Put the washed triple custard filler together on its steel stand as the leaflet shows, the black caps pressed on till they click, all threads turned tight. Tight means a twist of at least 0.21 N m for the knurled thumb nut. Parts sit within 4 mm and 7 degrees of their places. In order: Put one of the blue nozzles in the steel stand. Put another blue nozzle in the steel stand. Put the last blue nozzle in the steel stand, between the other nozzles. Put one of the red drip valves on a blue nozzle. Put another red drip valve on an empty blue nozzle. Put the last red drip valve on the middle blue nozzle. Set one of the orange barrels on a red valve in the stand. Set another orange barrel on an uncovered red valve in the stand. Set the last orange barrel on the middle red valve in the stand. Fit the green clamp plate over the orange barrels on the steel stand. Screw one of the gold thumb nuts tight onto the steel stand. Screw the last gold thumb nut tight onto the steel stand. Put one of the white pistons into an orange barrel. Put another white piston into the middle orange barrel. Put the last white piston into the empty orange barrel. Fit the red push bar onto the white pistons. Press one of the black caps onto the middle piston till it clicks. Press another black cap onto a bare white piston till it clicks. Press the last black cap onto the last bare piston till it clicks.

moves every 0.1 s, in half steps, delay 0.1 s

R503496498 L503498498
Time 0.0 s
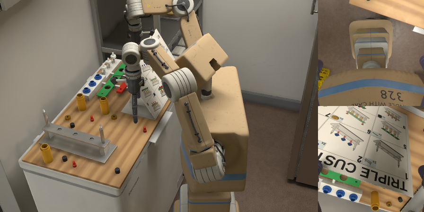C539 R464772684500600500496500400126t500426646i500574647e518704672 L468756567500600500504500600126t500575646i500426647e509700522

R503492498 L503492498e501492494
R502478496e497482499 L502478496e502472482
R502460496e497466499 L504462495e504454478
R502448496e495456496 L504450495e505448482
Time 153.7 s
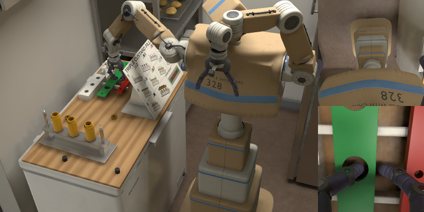C539 R429838733501599516592505461018t500482646i500517646e463724709 L544740568500600500407500536126t500575646i500426647e607681591

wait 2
R502488498
R502478498
R504474501
R502478500
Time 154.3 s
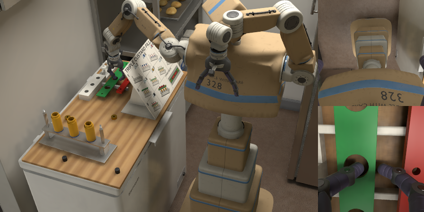C539 R430835733501599516592505461018t500482646i500517646e464722708 L544740568500600500407500536126t500575646i500426647e607681591

R502484500
R502492500
hold
hold
R498496502496500501500t500488500i500513501
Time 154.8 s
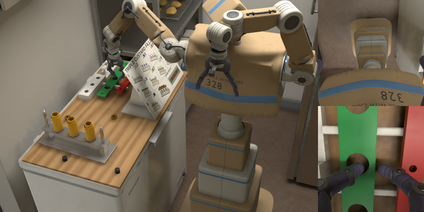C539 R429833733501599516592505461018t500482646i500517646e464721708 L544740568500600500407500536126t500575646i500426647e607681591

R495494505494498501500t500478500i500523501
R492492509490498500500i500521500
R490492508487500501500
R488492508487500501500
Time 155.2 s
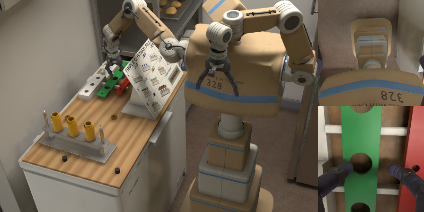C539 R428833734501599510592503462057t500462646i500536647e465722709 L544740568500600500407500536126t500575646i500426647e607681591

R488490508489500502500
R490490506490500500500
R493492505490500500500
hold
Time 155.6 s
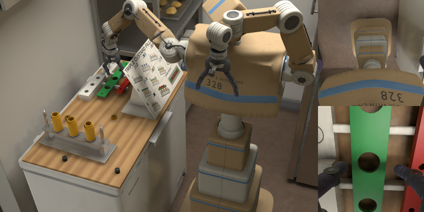C539 R425831735500600502592501462062t500460646i500539646e464724709 L544740568500600500407500536126t500575646i500426647e607681591

R500496502
hold
hold
R502508498
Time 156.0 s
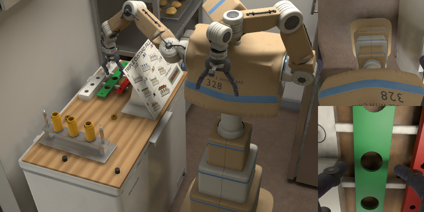C539 R424831736500600500592500462062t500460646i500539646e464725710 L544740568500600500407500536126t500575646i500426647e607681591

R504520499
R502528498
R502524500
R502514500
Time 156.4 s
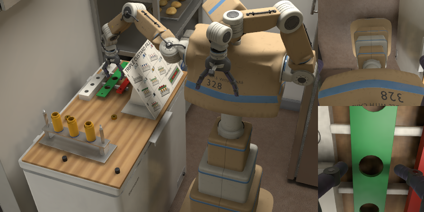C539 R424837736500600500592500462062t500460646i500539646e463729710 L544740568500600500407500536126t500575646i500426647e607681591

R502502500
hold
hold
Rt500505500i500495500
hold
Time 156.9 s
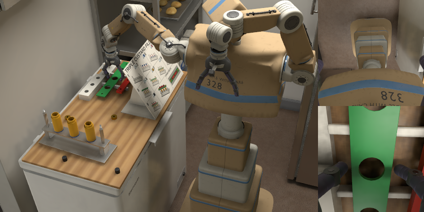C539 R424837736500600500592500462061t500461646i500539646e463729710 L544740568500600500407500536126t500575646i500426647e607681591

Rt500505500i500495500
Rt500505500i500495500
Rt500505500i500495500
Rt500502500i500500501
Rt500508498i500488498
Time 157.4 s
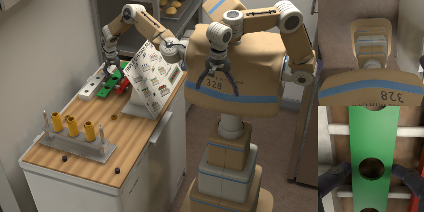C539 R424837736500600500592500462050t500468646i500534647e463729710 L544740568500600500407500536126t500575646i500426647e607681591

Rt500516495i500475493
Rt500523493i500466488
hold
Rt500523493i500466488
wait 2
R504478501
R502456498
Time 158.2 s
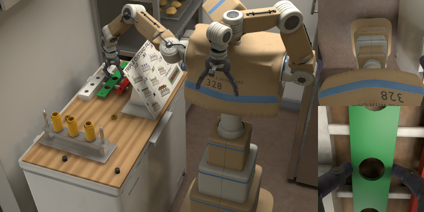C539 R424836736500600500592500462048t500469646i500533646e463728710 L544740568500600500407500536126t500575646i500426647e607681591

R501436494500496500500
R497422485500492500500
R486426462498484500500
R475436437498476500500
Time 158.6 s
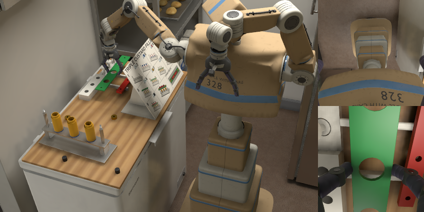C539 R423822732500600501595500467048t500469646i500533646e465717707 L544740568500600500407500536126t500575646i500426647e607681591

R466456419498468500500
R464468412500464500500
R463472408500462500500
R467474407498464500500e479484467
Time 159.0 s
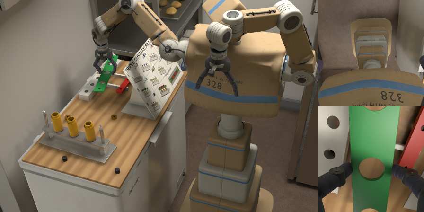C539 R415815714500600501600500492048t500469646i500533646e461710698 L544740568500600500407500536126t500575646i500426647e607681591

R470474410498464500500
R470474410498464500500
R473474408498462500500
R475474407498462502500
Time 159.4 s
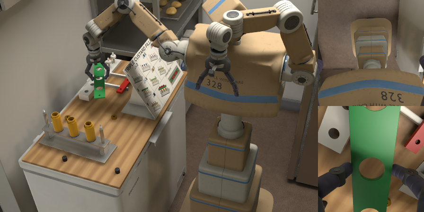C539 R408810695500600501598499518048t500469646i500533646e457706690 L544740568500600500407500536126t500575646i500426647e607681591

R477474407500464502500
R479472408500464500500
R481472406498464500500
R482472404498462500500
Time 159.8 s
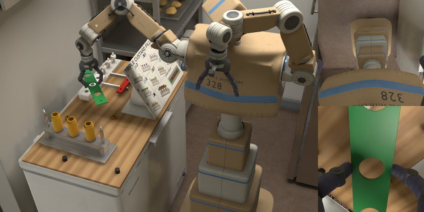C539 R403805675500600501590500544048t500469646i500533646e453703681 L544740568500600500407500536126t500575646i500426647e607680591

R485474407498462500500
R486474405498462500500
R486472403498464502500
R488472403500464502500
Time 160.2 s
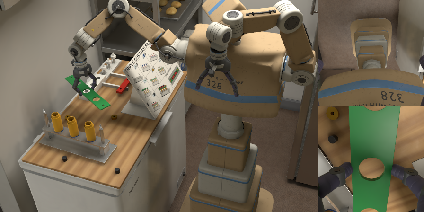C539 R399801655500600500575500566048t500469646i500533646e450701669 L544740568500600500407500536126t500575646i500426647e607680591

R490472404500462500500
R492472404498464500500
R494472405498464500500
R495474411498466500500
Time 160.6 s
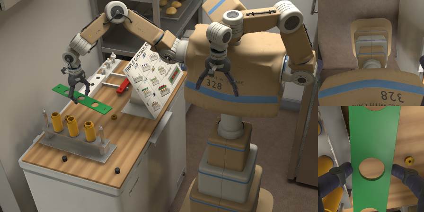C539 R397796635500600501555499583048t500469646i500533646e449700655 L544740568500600500407500536126t500575646i500426647e607680592

R497480428498472502500
R500486451498482502500
R503490478500490500500
hold
